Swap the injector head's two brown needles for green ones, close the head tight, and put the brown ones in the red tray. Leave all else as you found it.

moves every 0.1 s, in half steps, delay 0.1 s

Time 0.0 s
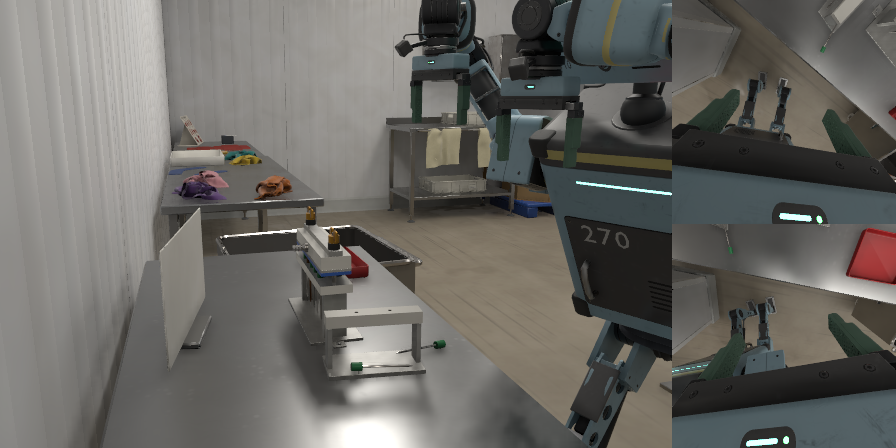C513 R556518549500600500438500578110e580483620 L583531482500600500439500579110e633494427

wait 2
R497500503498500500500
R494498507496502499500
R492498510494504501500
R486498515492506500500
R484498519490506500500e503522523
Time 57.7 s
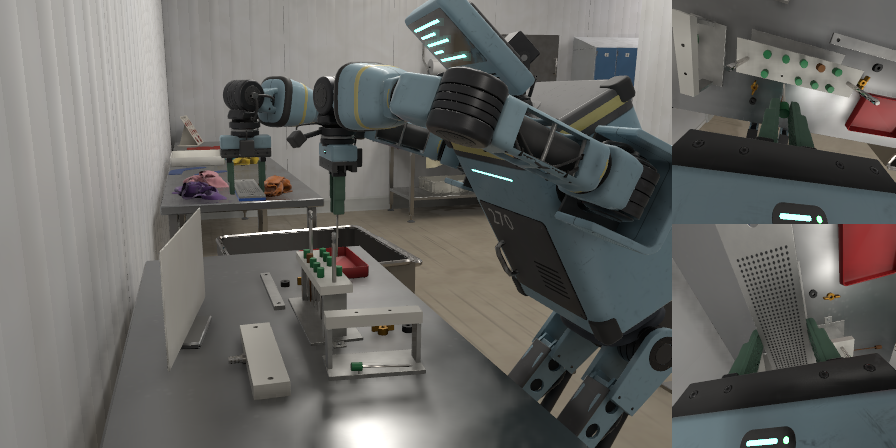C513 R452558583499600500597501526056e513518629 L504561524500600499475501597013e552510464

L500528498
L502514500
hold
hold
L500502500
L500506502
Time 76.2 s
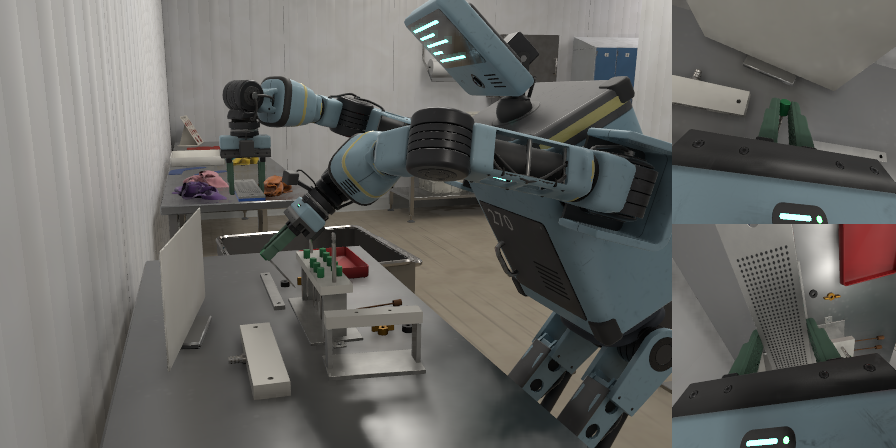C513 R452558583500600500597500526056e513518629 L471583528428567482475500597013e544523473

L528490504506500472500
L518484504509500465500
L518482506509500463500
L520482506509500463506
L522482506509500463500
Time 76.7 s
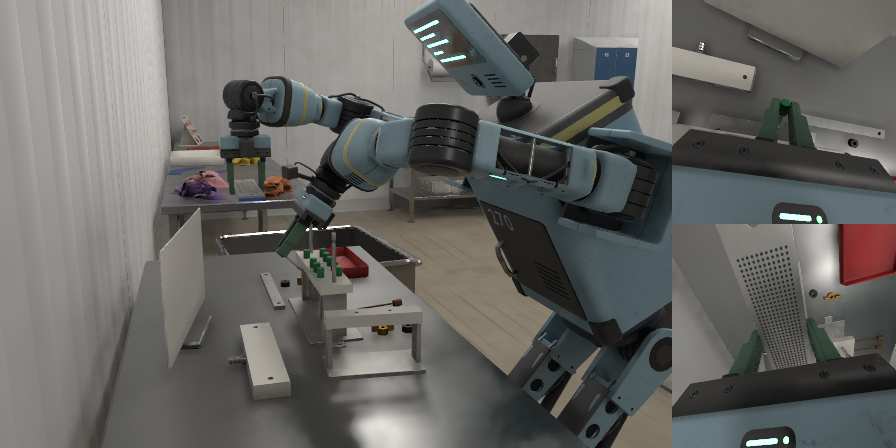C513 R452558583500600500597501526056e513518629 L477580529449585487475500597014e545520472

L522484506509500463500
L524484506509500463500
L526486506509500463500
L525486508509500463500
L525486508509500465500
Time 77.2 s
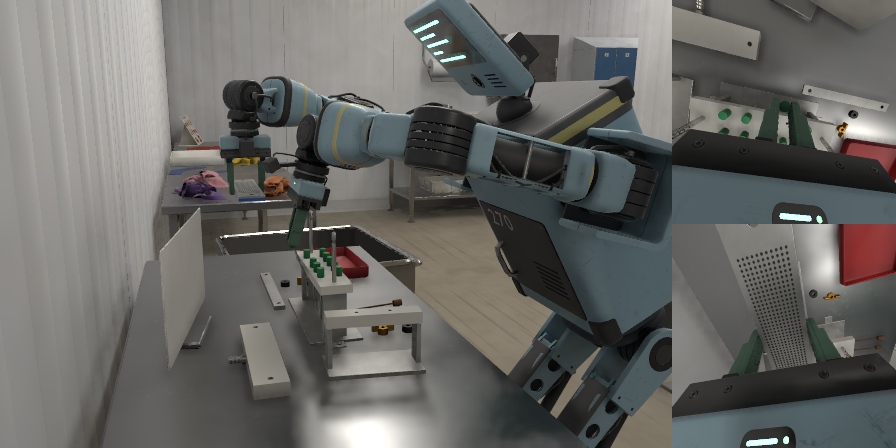C513 R452558583500600500597501526056e513518629 L483576531481598495475500597014e544522476

L524482506509500467500
L512468501506500478500
L500450500501500492500
L501432506
L509430515
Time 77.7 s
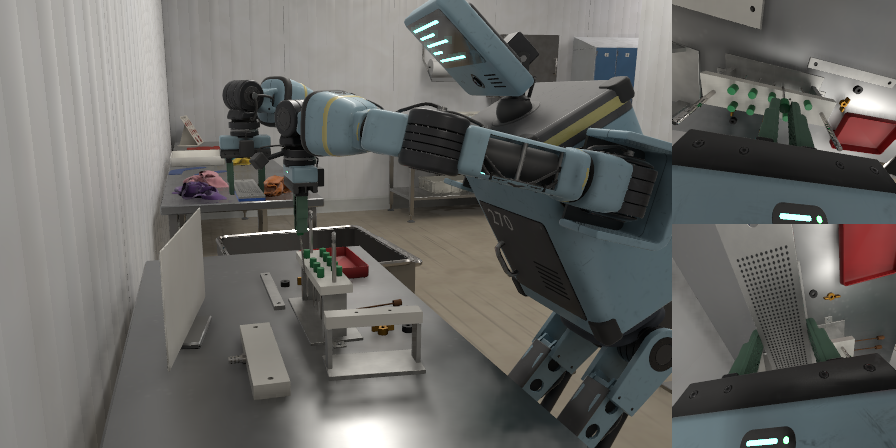C513 R452558583500600500597501526056e513518629 L486567532500600500475500597013e543519482

L514464523
L516504526
L511530517
L504532504
L500520498
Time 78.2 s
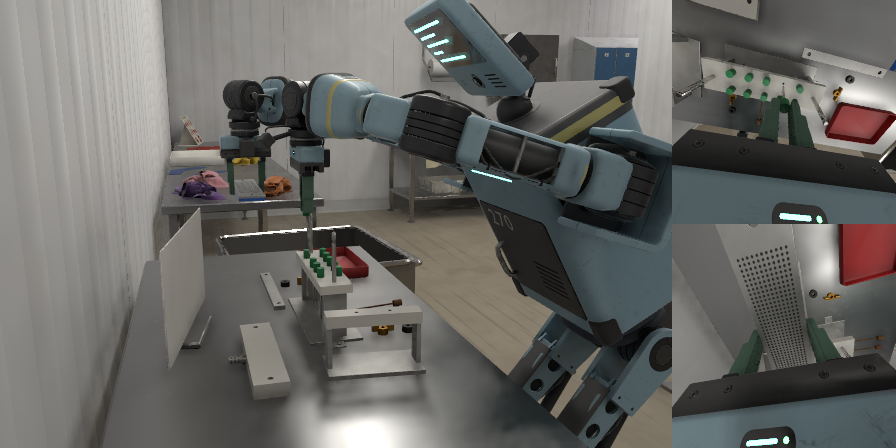C513 R452558583500600500597501526056e513518629 L489564537500600500475500597013e543519483

hold
L500500500
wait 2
L500498500
L498498500
L498500500
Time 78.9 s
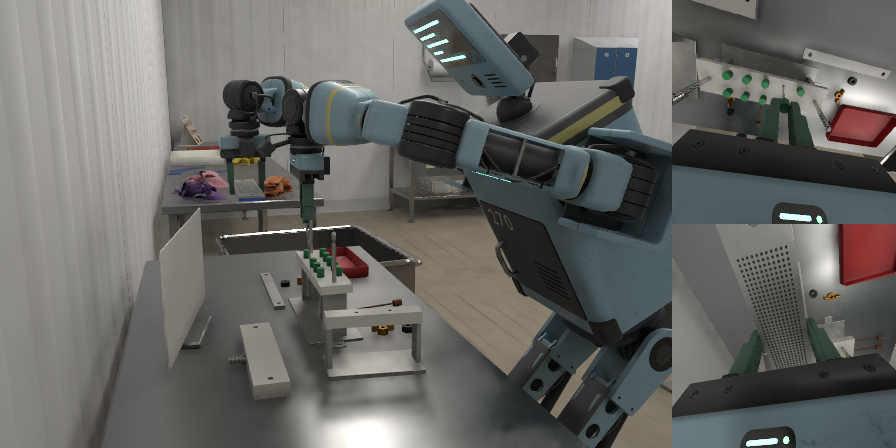C513 R452558583500600500597501526056e513518629 L489565537500600500475500597013e543519483

L500504500
L500510500
L500512500
hold
hold
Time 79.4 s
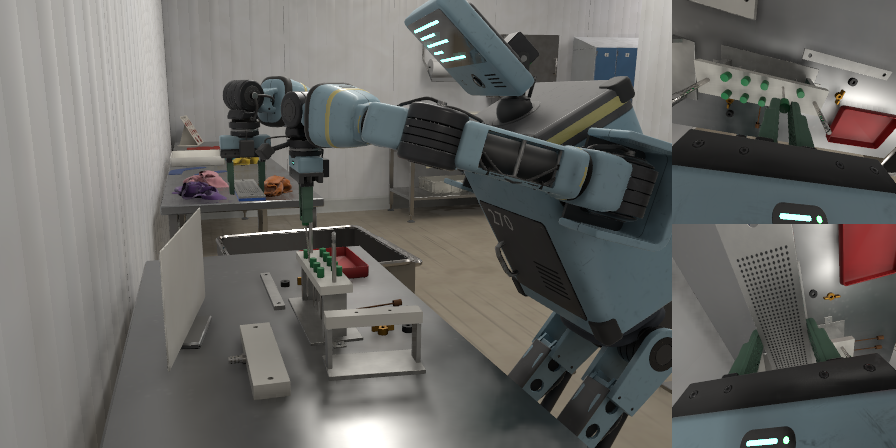C513 R452558583500600500597501526056e513518629 L489567537500600500475500597013e543520483

hold
L508508501499500508500e506492482
L514518501499500516500
L510538501499500512500
L504556500
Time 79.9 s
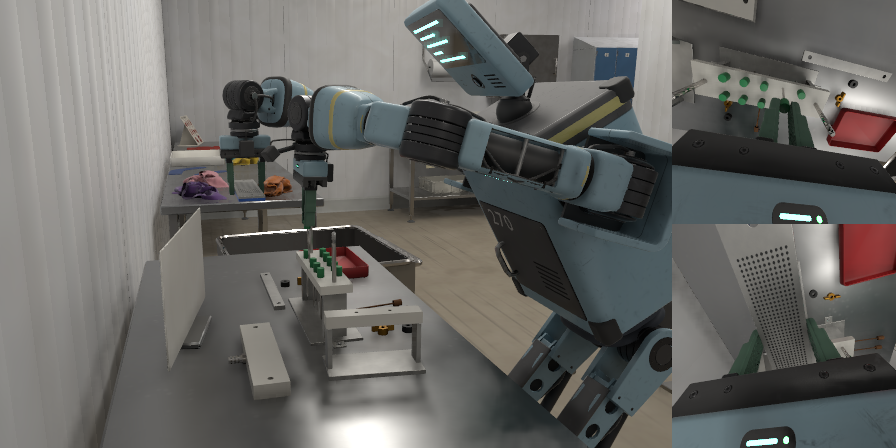C513 R452558583500600500597501526056e513518629 L490570537493600499475499597013e544520479

L500570500
L498568500
L500554500
L502534500
L500516500
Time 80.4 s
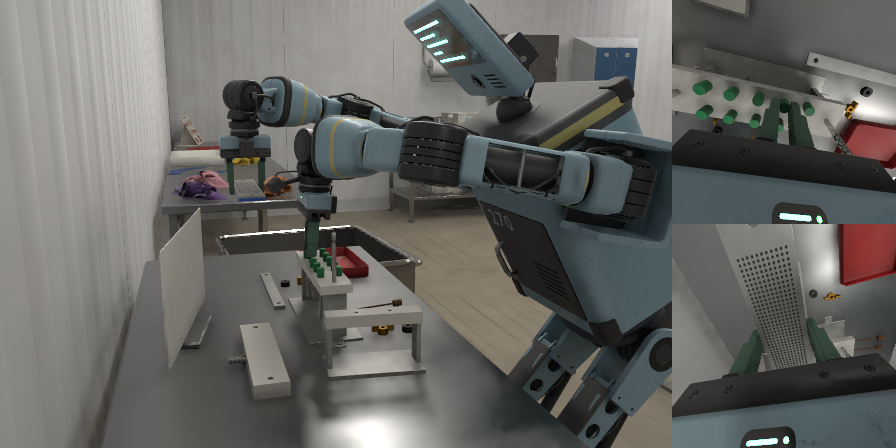C513 R452558583500600500597501526056e513518629 L490586537493600499475499597013e542528477

hold
hold
hold
L498500500500500500500
hold
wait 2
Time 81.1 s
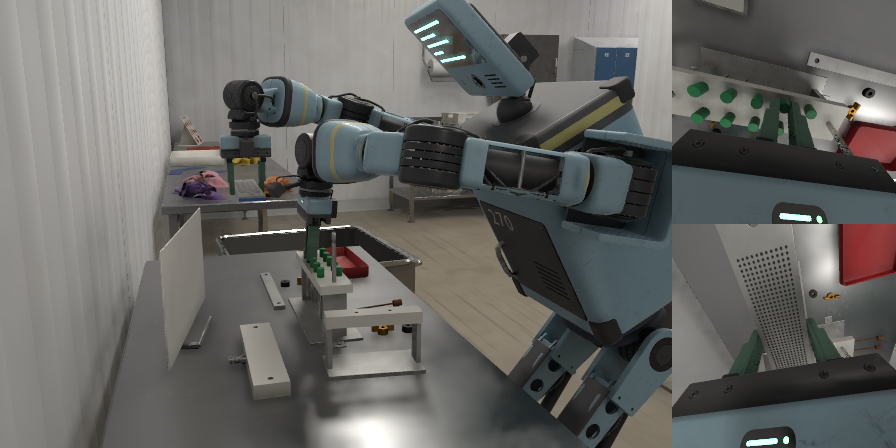C513 R452558583499600500597501526056e513518629 L490586537493600499475499597013e542528477

L500500500500500500500
hold
hold
hold
L500500500500500500511
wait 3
L500494500
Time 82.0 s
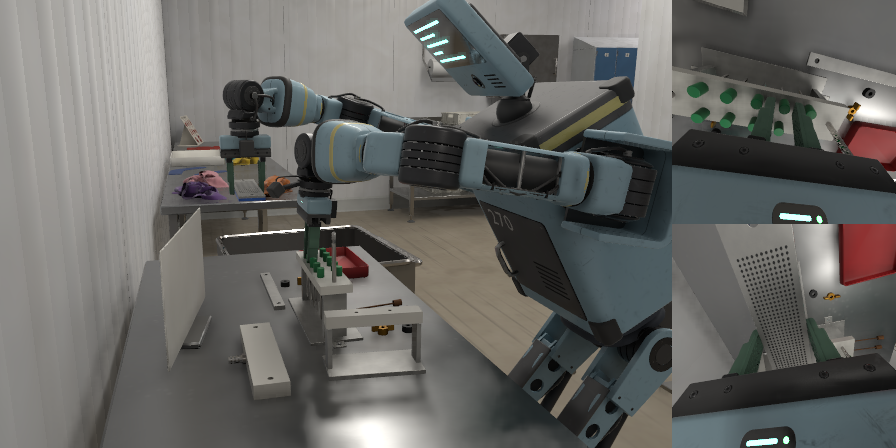C513 R452558583500600500597501526056e513518629 L490586537493600499475499597024e542528477

L500470500500496500500
L502440500500488500500
L502418500500478500500
L502410496500470500500
L499420490502468498500
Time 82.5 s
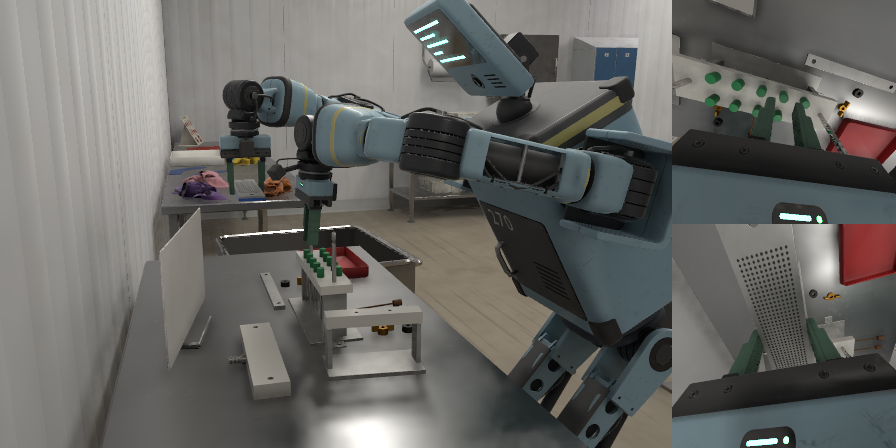C513 R452558583500600500597501526056e513518629 L490573537493600498464499593024e544520479

L494438475502470498500
L488466453502470498500
R505498494 L484490432500468500500
R518498480 L479500416500466498500
R534496461 L476500408502464498500
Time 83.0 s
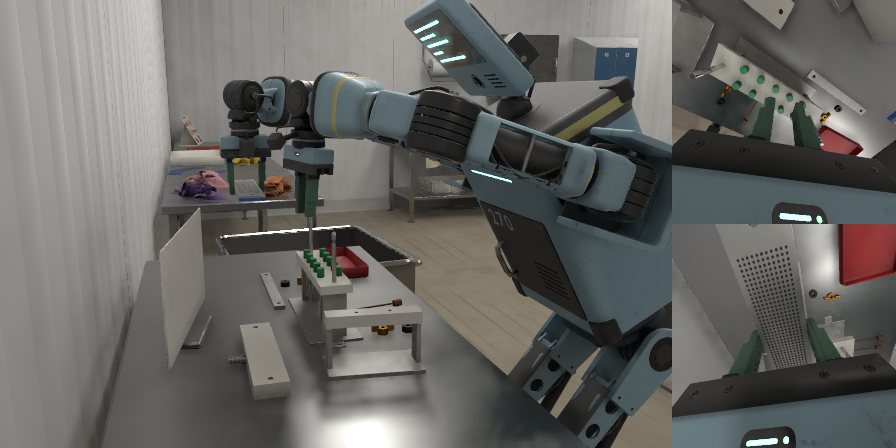C513 R453558582499600500597501525056e513518629 L488562525494600497438499578024e546516473

R552496440 L476500404502464500500
R565496423 L478500406502464500500e514498459
R570496418 L476500406502464498500
R570496418 L476498408502464498500
R570498418 L478502414500464500500
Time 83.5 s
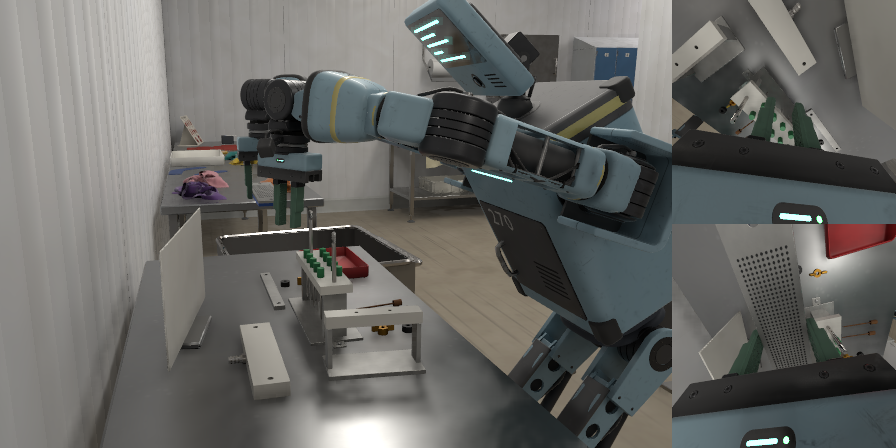C513 R468558564499600500597501525056e513516625 L481562500497600498415498553024e550517462

R570498418 L481502424500466500500
R570498418e504486456 L486506436502466498500
R570496418e506482450 L487514443502464498500
R567496422 L487532445502464500500
R561498429 L485550448500464500500
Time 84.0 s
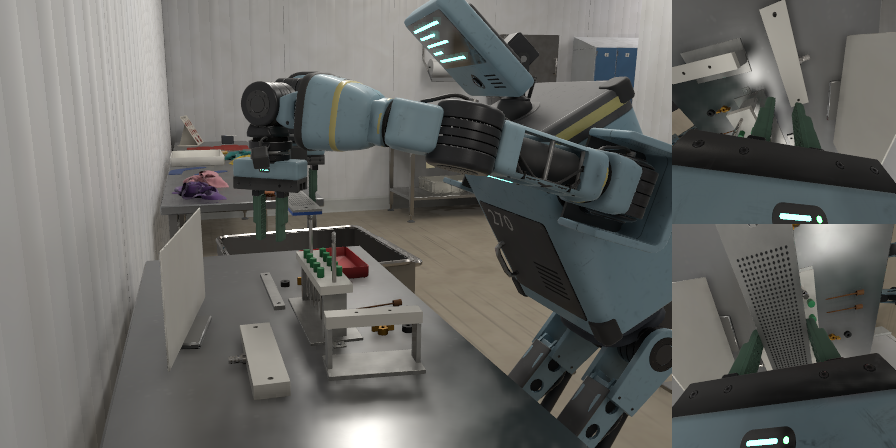C513 R487558542499600500597501525056e514513613 L477564481498600499402499522024e551520458

R547504446 L489574461500466498500
R531508465 L492590477502466500500
R516516481 L497596492502466500500
R507522491 L500594498502466500500
R502516498 L500578502502470498500
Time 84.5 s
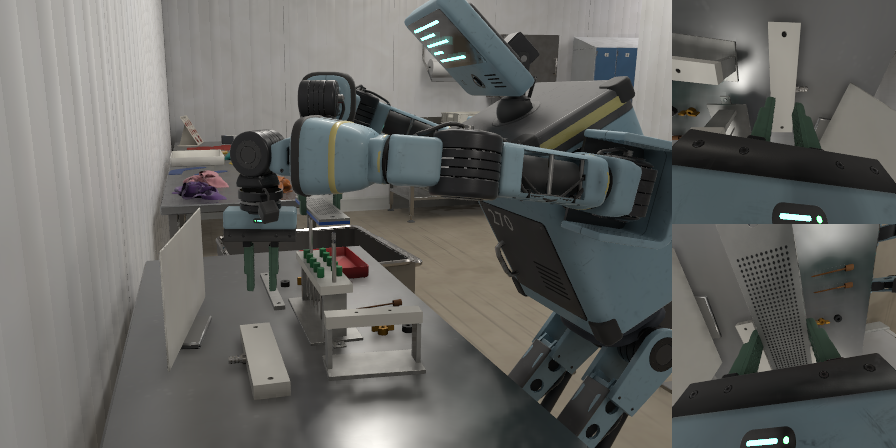C513 R497561531500600500597500525056e514514606 L475586474499600499401499490024e550532454

L500560500502478498500
L500530502500488500500
L502508500
hold
hold
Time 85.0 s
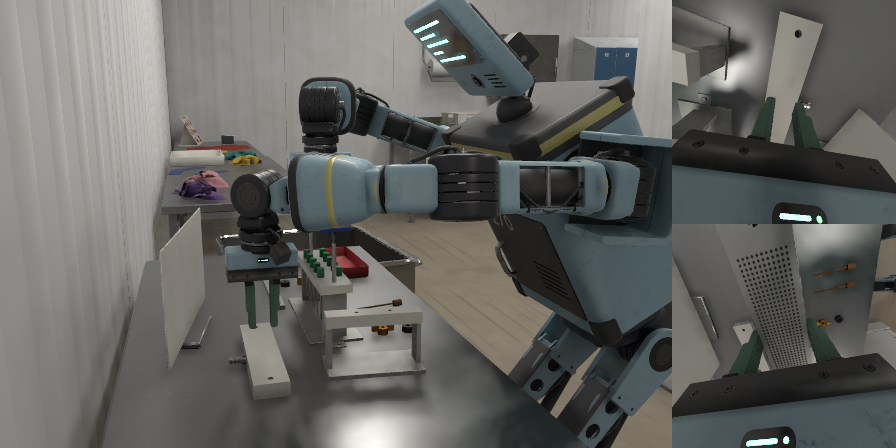C513 R497563531500600500597500526056e514514606 L475597474500600500403500476024e549536454

R500502500498500500500 L500500500500502500540
R500506500 L500500500500500500540
R500508500 L500500500500500500540
R500508500 L500498500500500500527
hold
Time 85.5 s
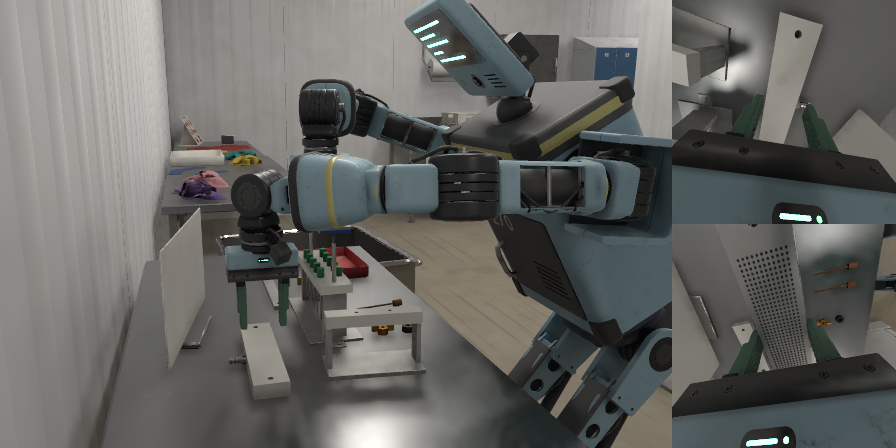C513 R497564531500600499597500526056e513515607 L475597474500600500403500476067e549536454

hold
hold
R500504500500500496500
R500512500503500494500
R500516498503500494500
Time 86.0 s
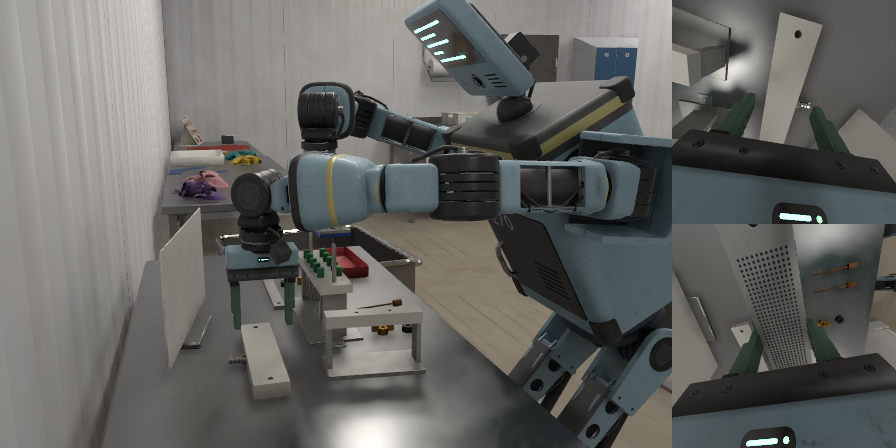C513 R497566531502600500597498526056e513517606 L475596474500600500403500476072e549536454

R500512498501500494500
R500510500500502496500
R500508500
hold
R498502502500500500500
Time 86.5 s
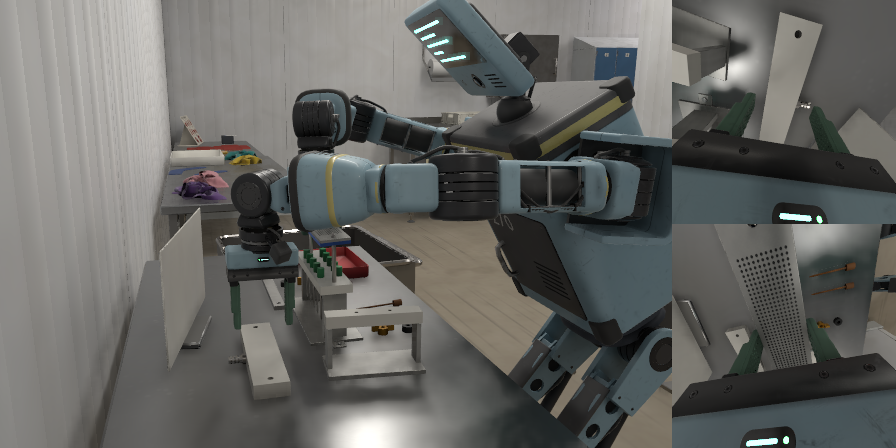C513 R497569531505600501597495525056e512519605 L475596474500600500403500476072e549536454

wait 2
R498498504
R498500504
R498502504
R498506502
hold
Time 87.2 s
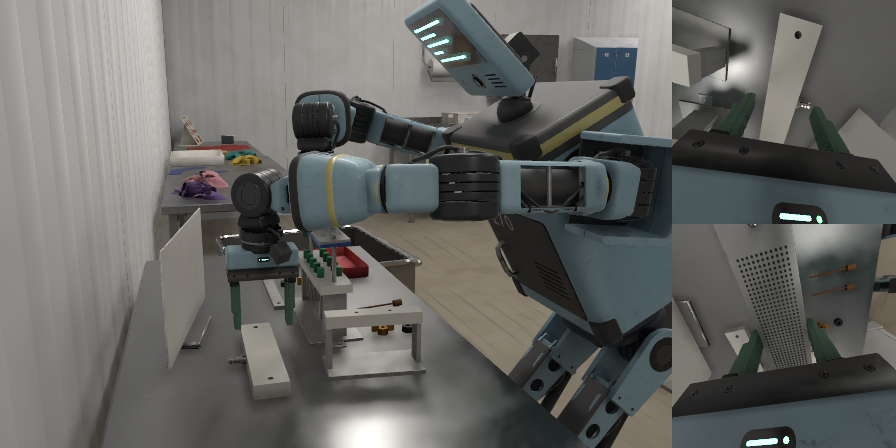C513 R497570531505600501597495526056e512519606 L475596474500600500403500476072e549536454

R500502500
R500500498
R500500498
R500500496
hold
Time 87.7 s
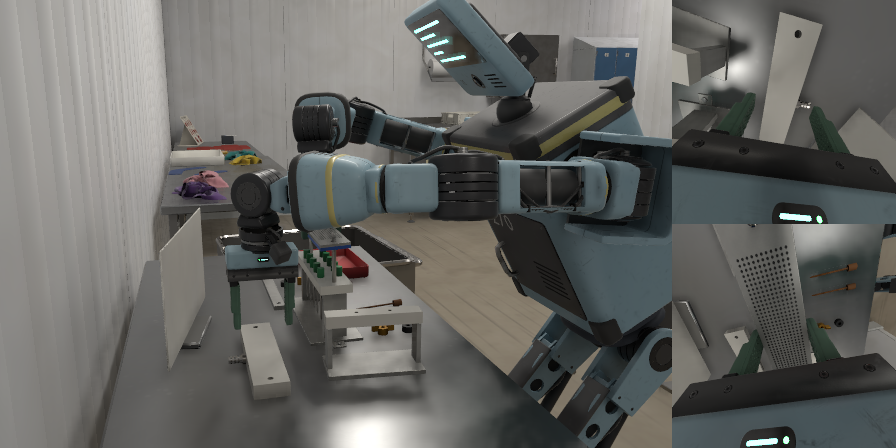C513 R497571531505600501597495526056e512520605 L475596474500600500403500476072e549536454

R500500500500500504500
R500500502497500506500
hold
hold
hold
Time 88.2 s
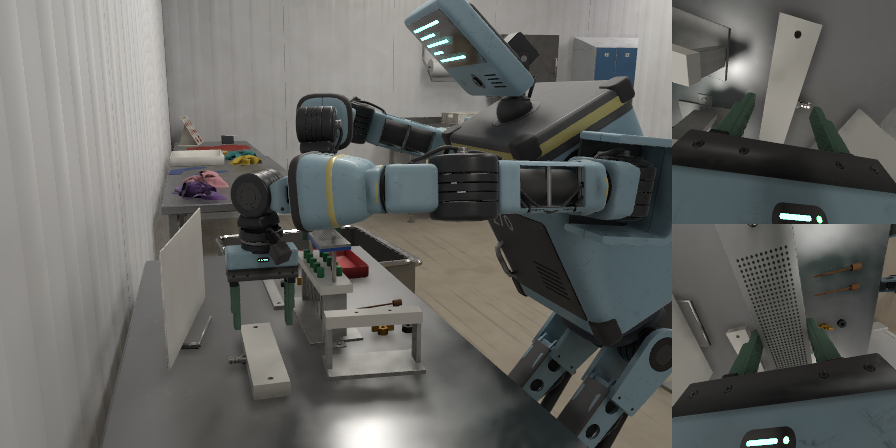C513 R497572531502600500597498526056e512519607 L475596474500600500403500476072e549536454

R500514500500500502500 L500530500
R502532500499500506500 L500558500
R500542500 L500574500e498528504
R500538500e496514500 L498568500
R502532500e498510502 L500554500
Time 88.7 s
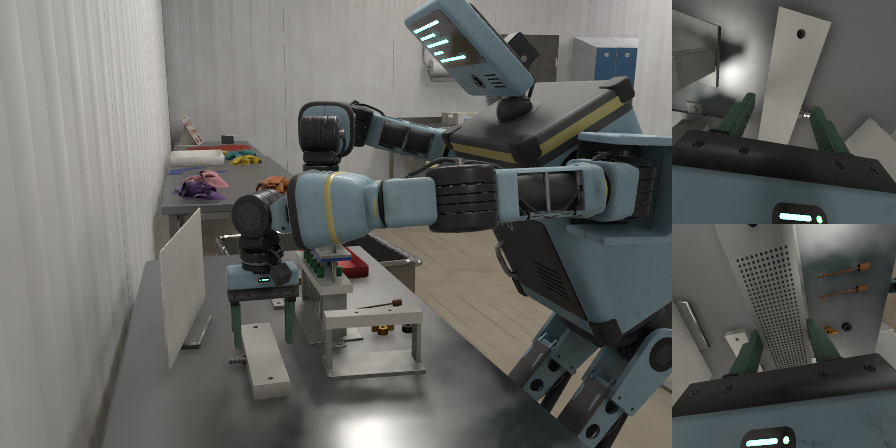C513 R496579531500600500597500525056e511523607 L475609474500600500403500476072e549542455

R502520500e498506498 L502538500
R500510500e500502502 L500518500
hold
hold
R502498500
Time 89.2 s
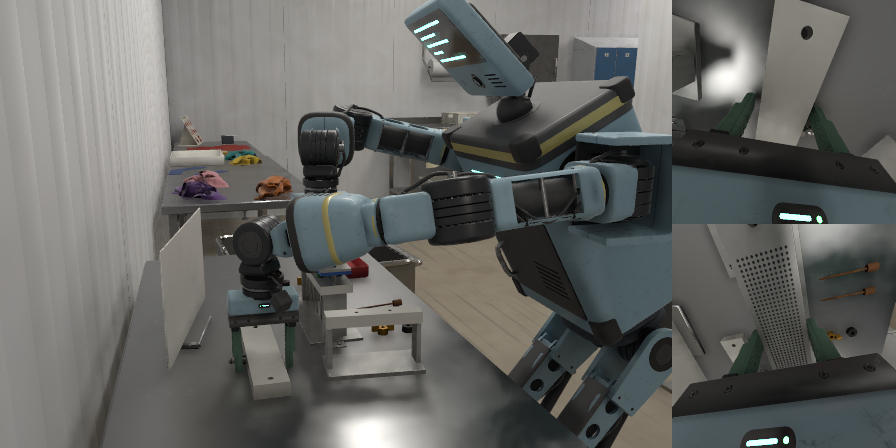C513 R497583531500600500597500525056e511523607 L475615474500600500403500476072e548544456

hold
hold
R500500500500500500516 L500500500500500500460
L500500500500500500460
L500500500500500500460
L500500500500500500490
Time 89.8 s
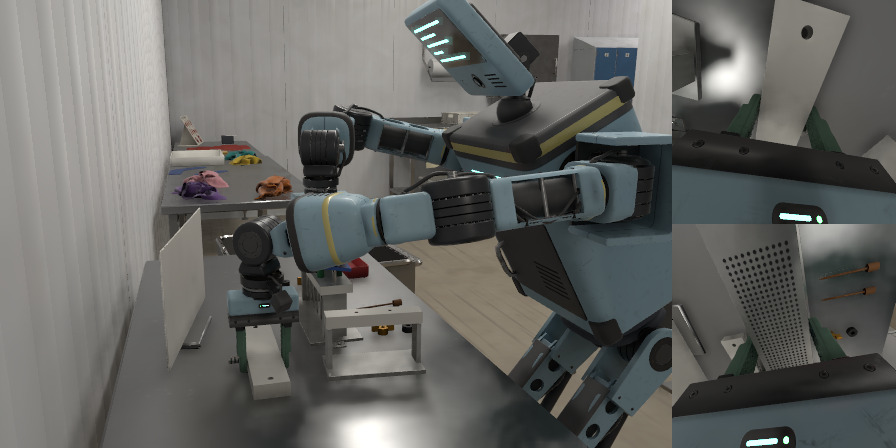C513 R497583531500600500597500526072e511523607 L475615474500600500403500476056e548544456

R500490500 L502494500500500500490
R500462500 L502476500500500500490
R500432500 L500450500
R500410500 L500420502
R493410509 L500400502
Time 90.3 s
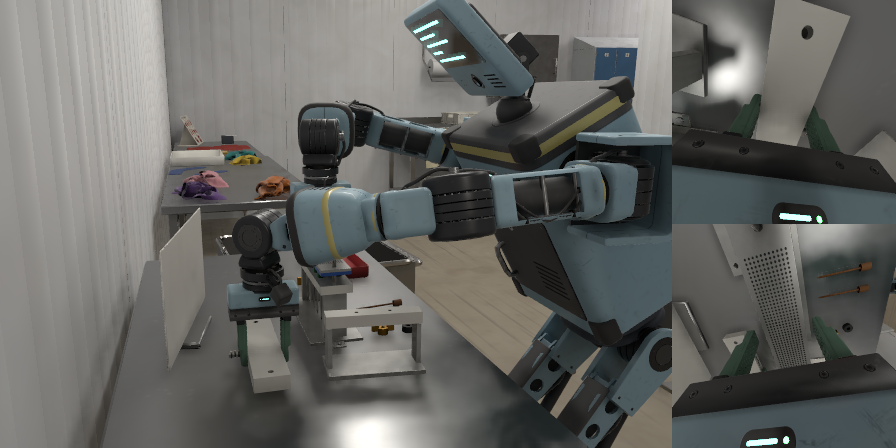C513 R497573531500600500597500525072e512518607 L475609474500600500403500476055e549540455

R475432534 L500392500
R457462558 L500394500
R445484573 L500396500
R443496579 L500396502
R440502583e499506556 L503394506
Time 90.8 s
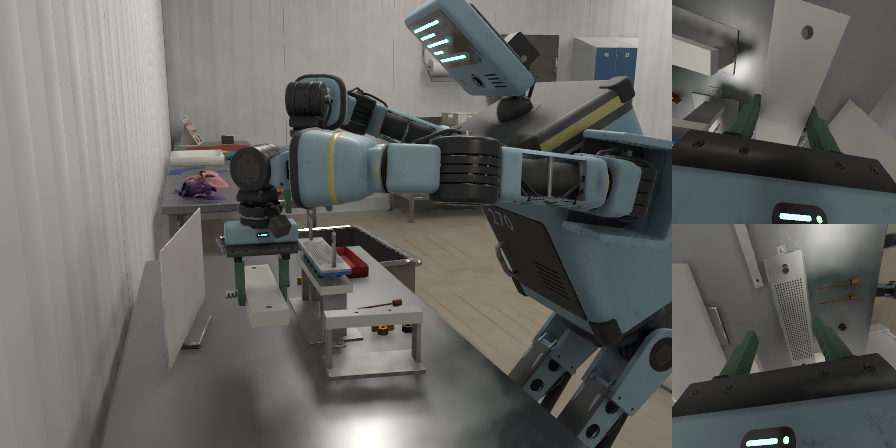C513 R487560544500600499597500526072e513515618 L475581474500600500403500476055e550527456

R440502583e502502550 L509400517
R440504583 L519414538
R443514579 L529432561
R447536572 L537460580
R456558560 L542480590
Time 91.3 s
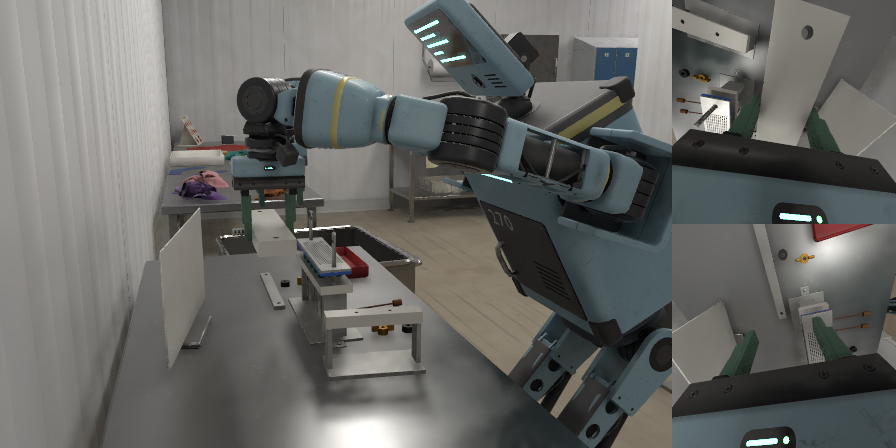C513 R471562565500600499597500526072e513519631 L480559484500600499403500476055e552516459

R472582540 L542494592
R486594519 L542498592e501482514
R495600508 L544498594
R500592502 L544498592
R502576500 L542498588
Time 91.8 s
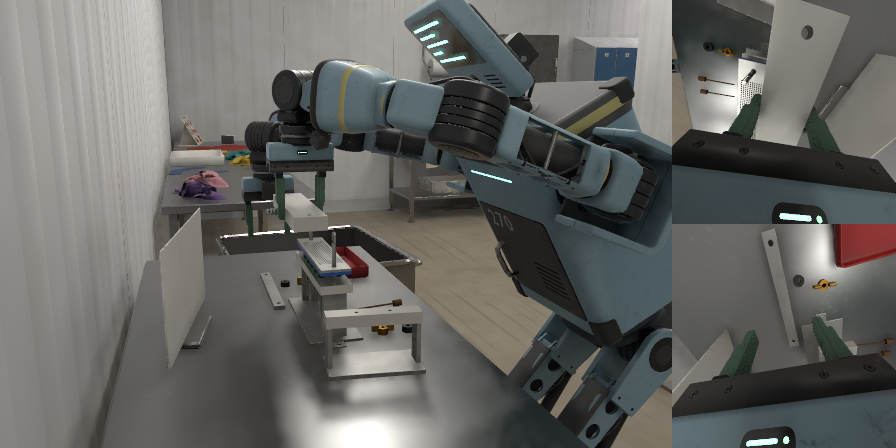C513 R465585573500600499597500526072e511531635 L491558508499600499403499476055e551512463

R502552498 L535500577
R500524500 L525504554
R500506500 L517510534
L509518517
L503522508
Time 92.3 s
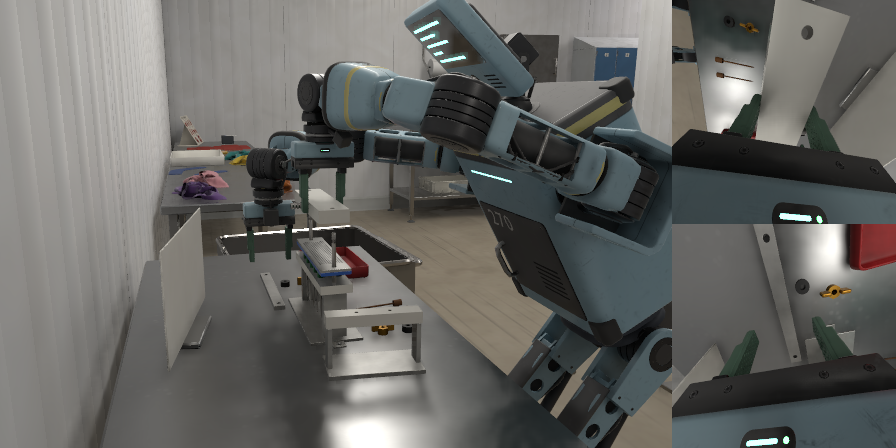C513 R465595573500600499597500525072e511534636 L498560524499600499403499476055e550512468

hold
L500502500502500500500
hold
hold
R500500500500500500472 L502502500
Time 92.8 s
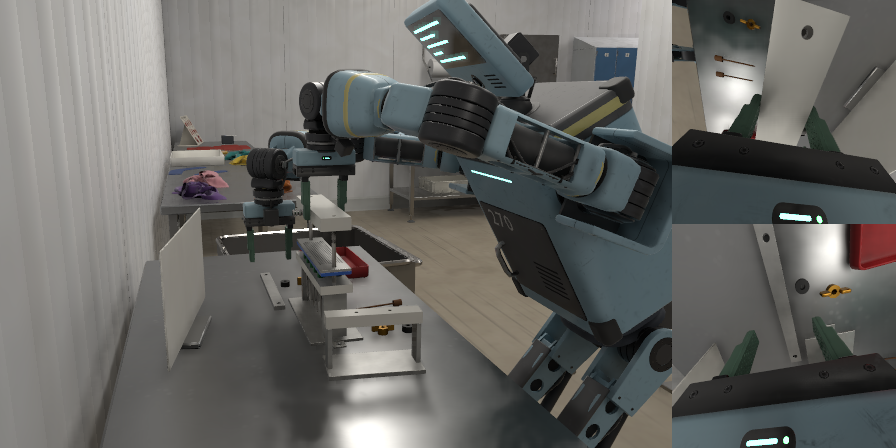C513 R465595573500600499597500525072e511534636 L498562525500600500403500476055e549513467

L502506500
L500508500
L500508500
L500504500
hold
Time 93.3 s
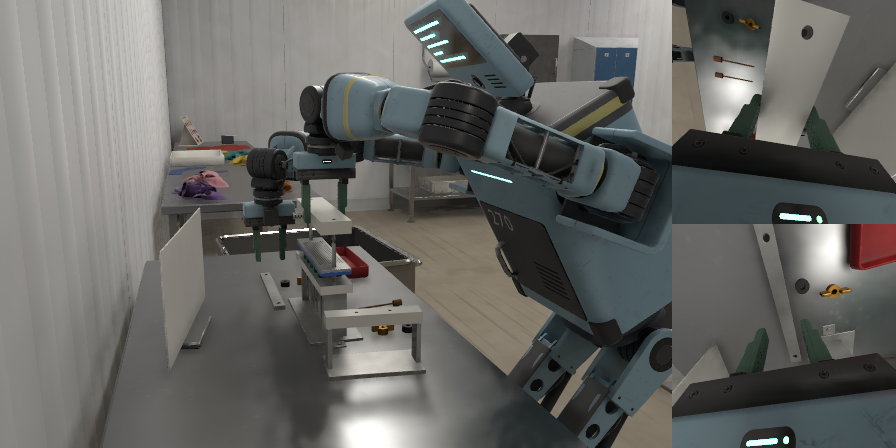C513 R465595573500600499597500525044e511534636 L498564525499600500403499476055e549514466

hold
hold
L500496500
L500494500
hold
L500496498
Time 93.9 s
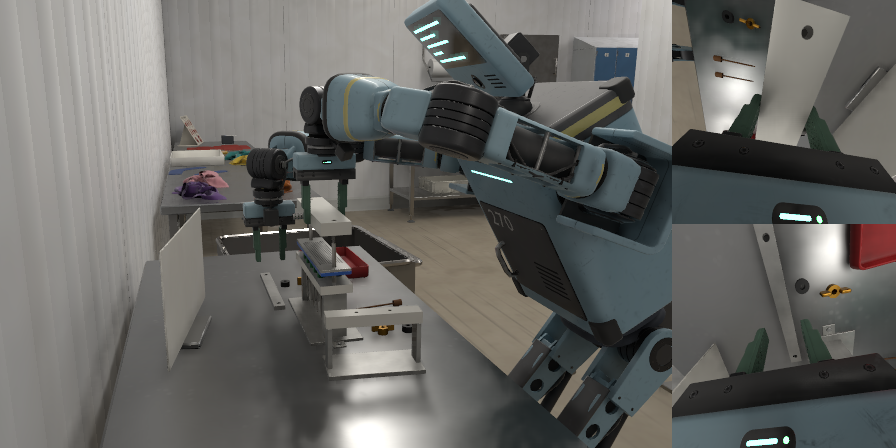C513 R465595573500600499597500525044e511534636 L498564525500600500403500476055e549514467

L502498498
hold
L504498500500500498500
L506498503
hold
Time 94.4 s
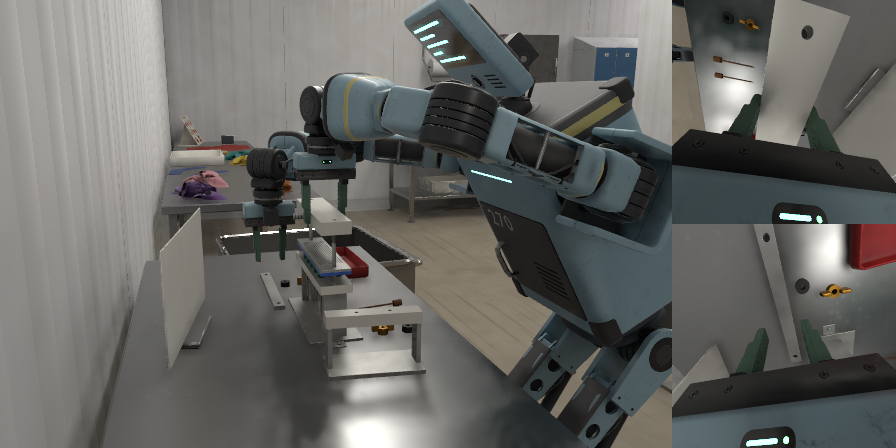C513 R465595573500600499597500525044e511534636 L498564524500600500403500476055e549514466

L504500504
L503500506
L501500506
L500498504
hold
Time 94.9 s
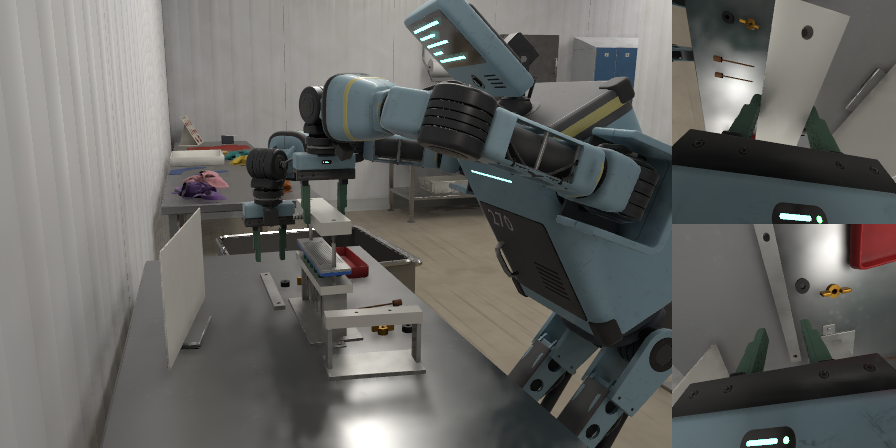C513 R465595573500600499597500525044e511534635 L498564524500600500403500476055e549514467

L498498502
L498498500
hold
L500496498
L502496496
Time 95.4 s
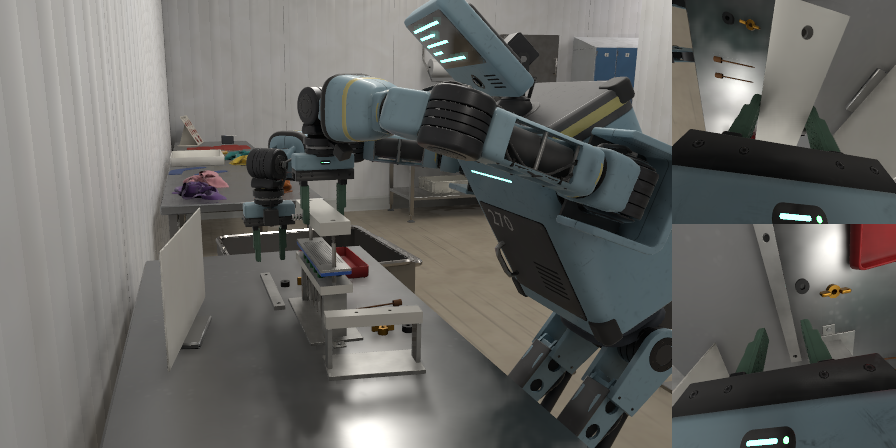C513 R465595573500600499597500525044e511534636 L498564524501600500403501476055e549514467

hold
L504498500
L506498501
hold
L504498502
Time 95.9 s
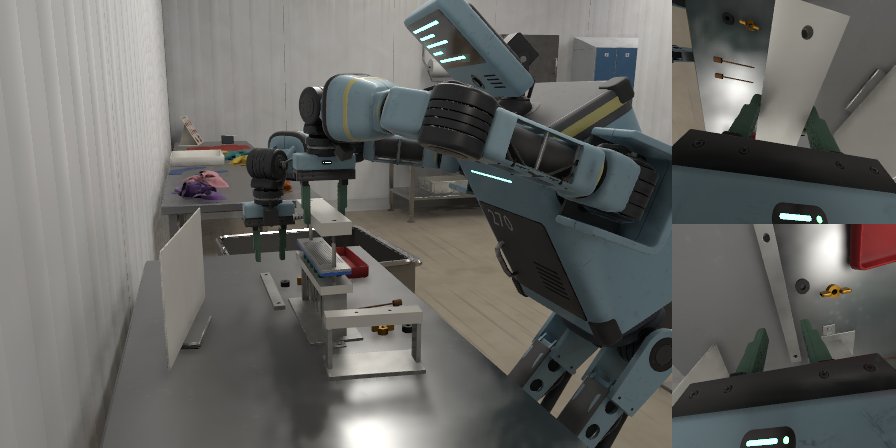C513 R465595573500600499597500525044e511534636 L498564524500600500403500476055e549514467

L502498502
hold
hold
L502500502
hold
L502500502
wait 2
L500504500502500498500
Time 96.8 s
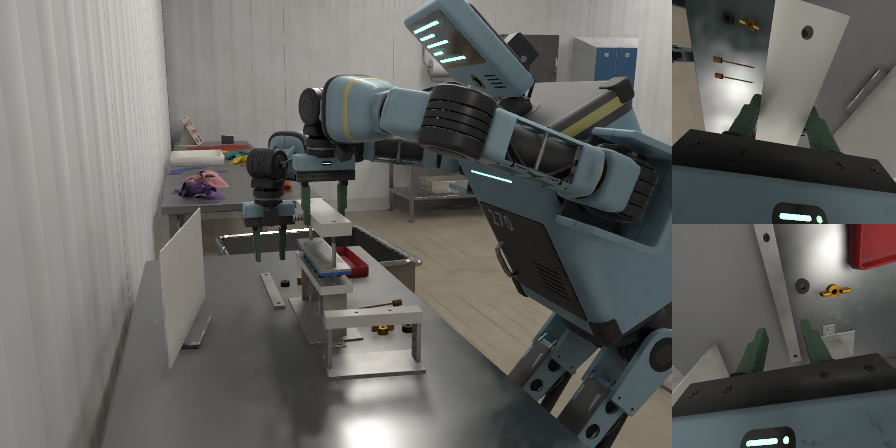C513 R465595573500600499597500525044e511534636 L498565524500600500403500476055e549514467

L498510500504500496500
L498514498506500497500
L498512498
L498512500502500498500
L498512502
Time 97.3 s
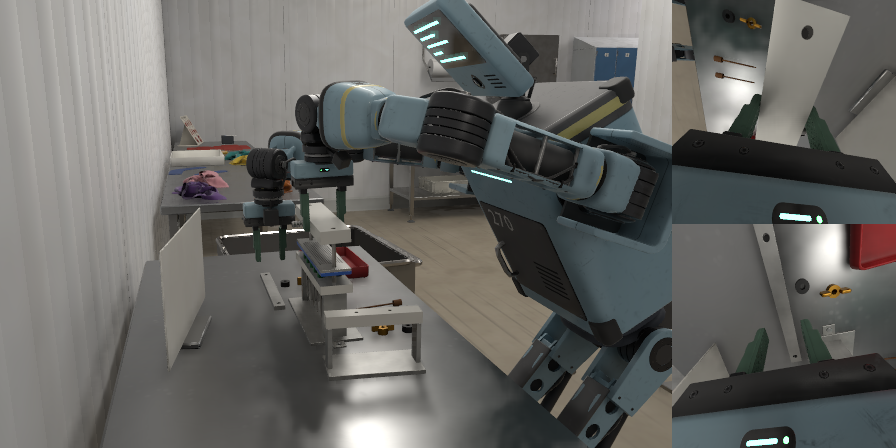C513 R465595573500600499597500525044e511534636 L498568524503600503403503476055e548517466

R500500500 L500512500498500504500
L500508500495500508500
L500502500
Le502492502
Re500492498
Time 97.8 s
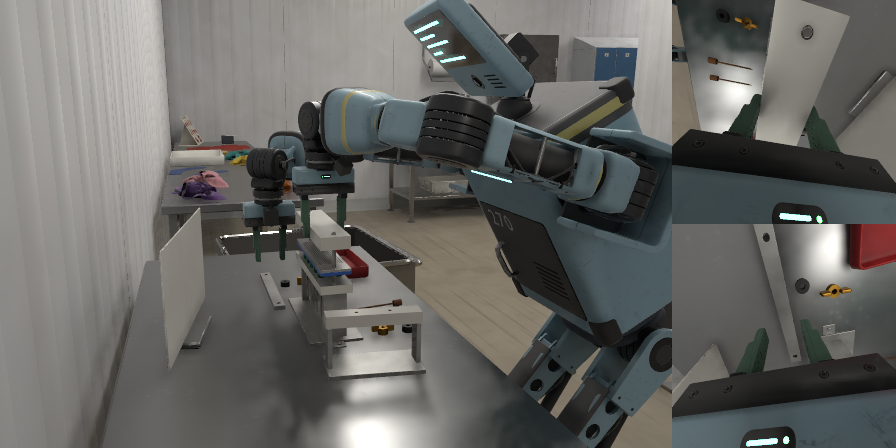C513 R465595573500600499597500525044e511534635 L498571524500600500403500476055e548517466

hold
hold
R502530500 L500512500
R500558500 L500526500
R500576502 L500534500
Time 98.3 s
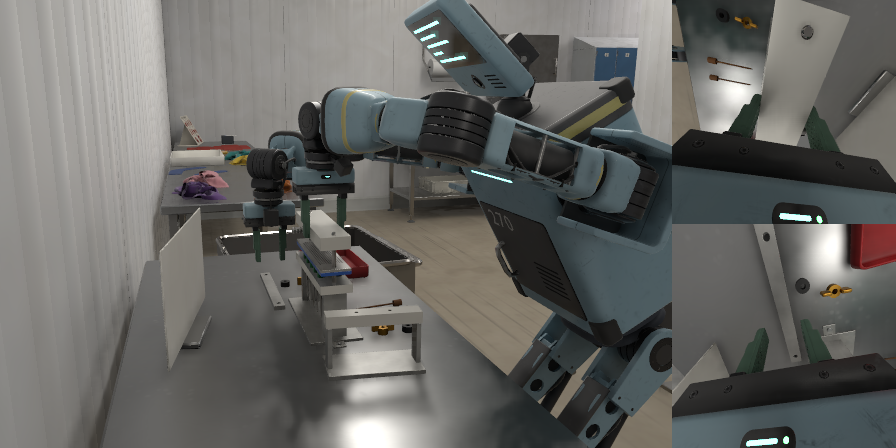C513 R466599573500600499597500525044e510536635 L498573524500600501403500476055e548518466

R500570500 L500530500
R502554500 L500524500
R500534500 L500516500
R500518500
L500502500
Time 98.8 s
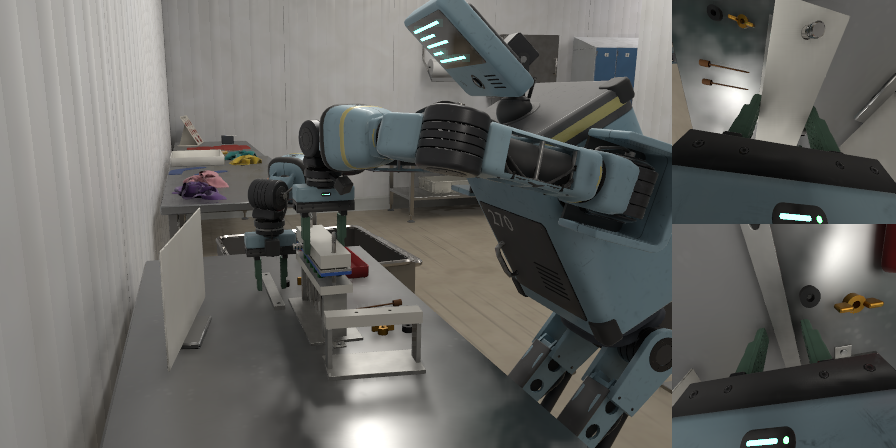C513 R465613573500600499597500525044e510542634 L498580524500600500403500476055e547521465

hold
hold
R500500500500500500460 L500500500500500500516
R500500500500500500460
R500500500500500500463
hold
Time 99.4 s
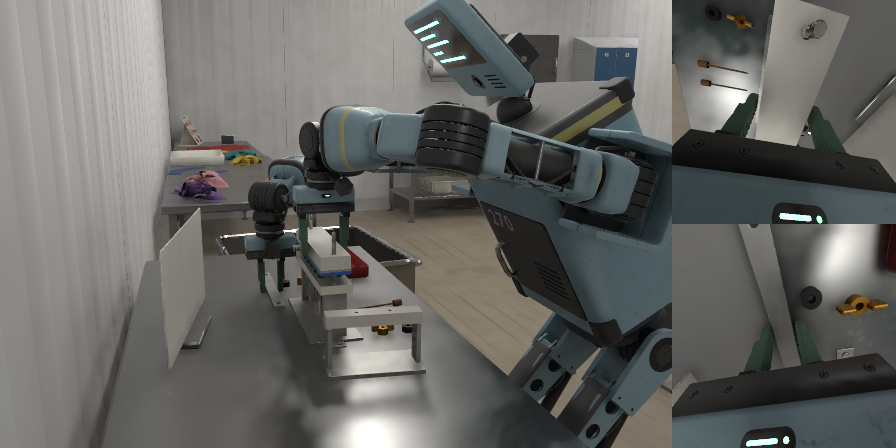C513 R465613573500600499597500525024e510542634 L498580524500600500403500476071e547521466

hold
hold
R500488500 L500486500
R500470500 L502456500500502500500
R500438500 L502432500500512500500
R500408500 L502422500500524500500
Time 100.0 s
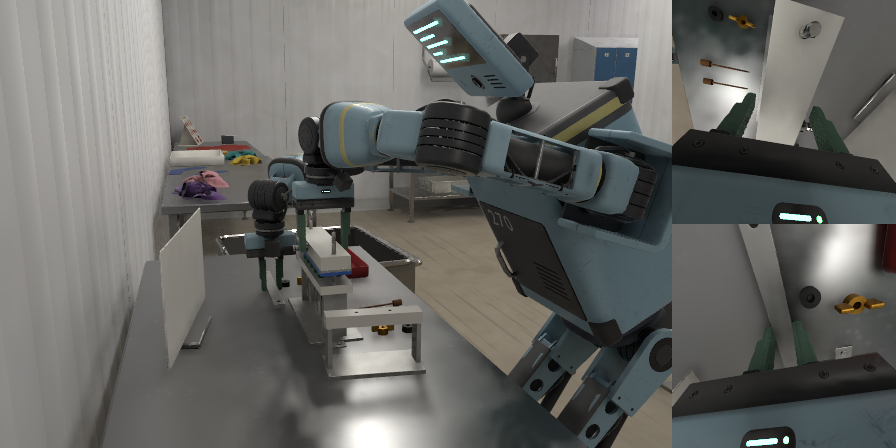C513 R465610573500600500597500525024e510540635 L498574524500600500403500477071e548517466

R498390498e506448505 L510432499500532500500
R498388498e504444496 L522452496500532500500
R500388498e507446495 L539476487498530500500
R500386498e509448495 L558488483500532500500
R502390496e509448489 L572498480500534500500
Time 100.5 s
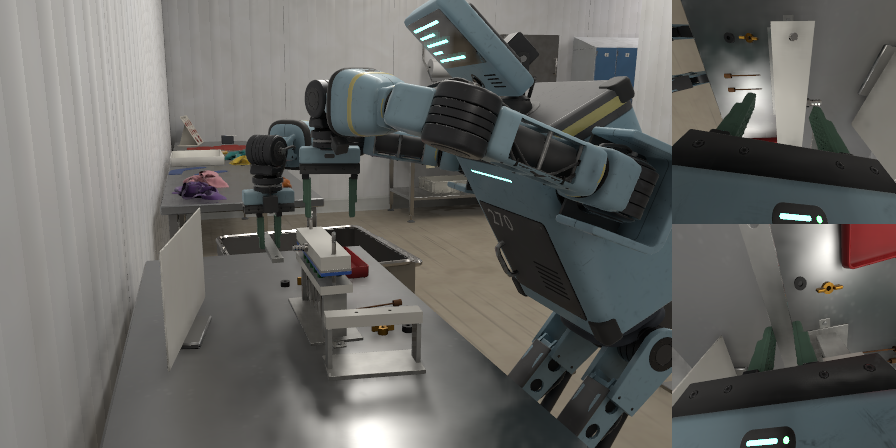C513 R465581573500600499597500526024e512526635 L504561523500600500400500505071e552513461

R509392487 L576500481500534500500
R523404468 L576502481500534500500e530494453
R539426445 L576504479500536500500
R553452426 L574508480500536498500
R562478417 L566518482498536498500
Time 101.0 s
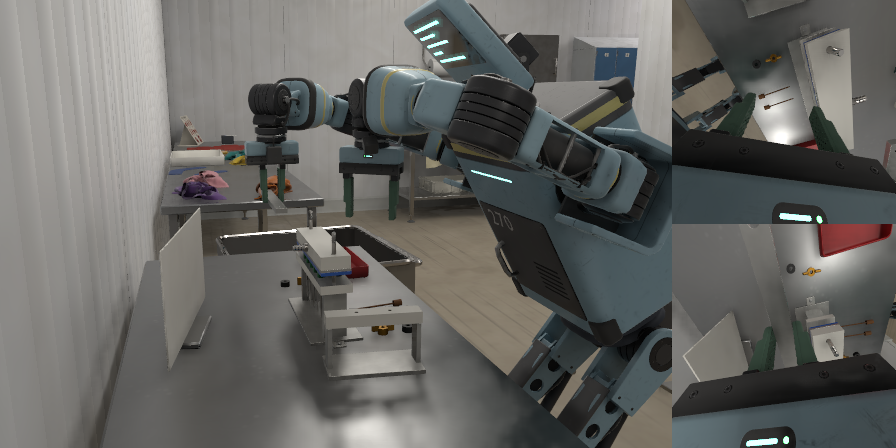C513 R472558564500600499597500526024e513515627 L524561518499600500407499537071e560513448

R564494413 L556528485498536498500
R564498413500498500500 L543536490500536500500
R564498413 L533546491500536500500
R564498415e507486438 L523554494500536500500e499528484
R553500428e509488447 L514562497500536498500e495530490
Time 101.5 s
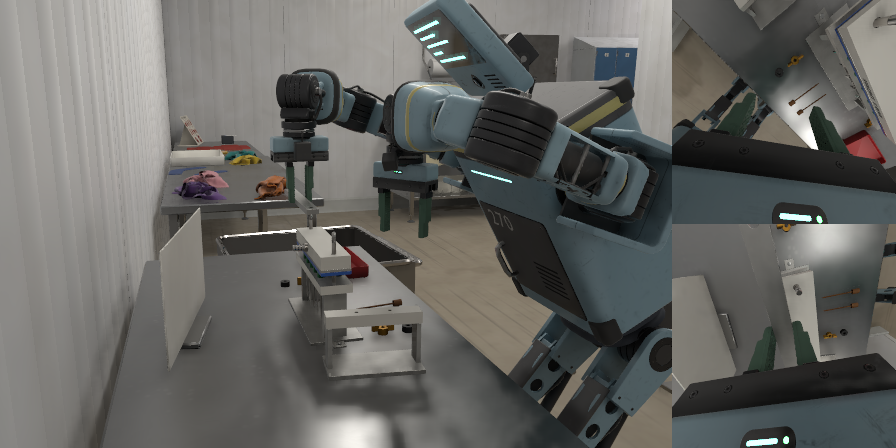C513 R489556541500600500596500526024e514512612 L537571514500600500425500566071e562519442

R536502451e506494460 L506570499500536498500
R521510472e502500476 L502576500500536500500
R511522485 L500578500500536500500
R505520492 L500578500500536500500
R502510498 L500580500500534500500
